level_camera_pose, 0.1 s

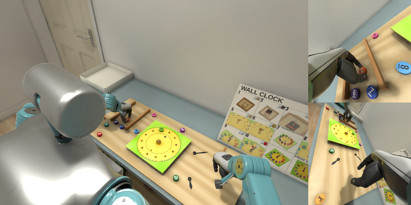R 206 668 402, 0 100 0, -14 0 99, 21, tips 16 21 125, 16 71 126, 6 44 74. L -184 773 826, 0 100 0, -42 0 -91, 12, tips 15 -27 124, 15 -66 125, 7 -43 74. Base. Camera 801, -3 62 78, 100 4 0
R552667351500600500486500599021t500500500i500500500m500500500 L454693456500600500458500409012t500500500i500500500m500500500 B500500500

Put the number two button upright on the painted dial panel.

R549672339500600500463500593021 L454693456500600500458500409010t500497499i500503499m500500499
